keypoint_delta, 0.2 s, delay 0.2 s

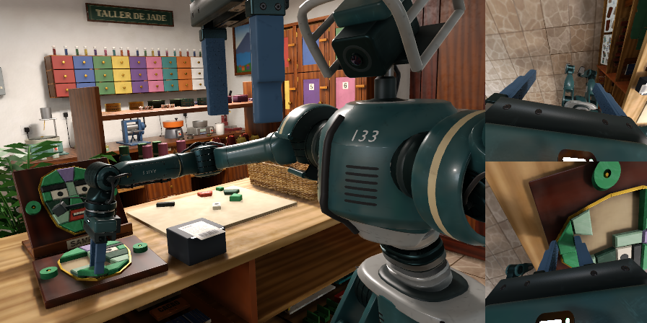R -358 389 834, -14 98 -10, -56 0 83, 32. L -4 15 341, 0 100 0, -36 0 93, 110. Base. Camera 438, -1 19 98, 100 5 0

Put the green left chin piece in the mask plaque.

R500508500482501526518501473 L500500500 B500500500
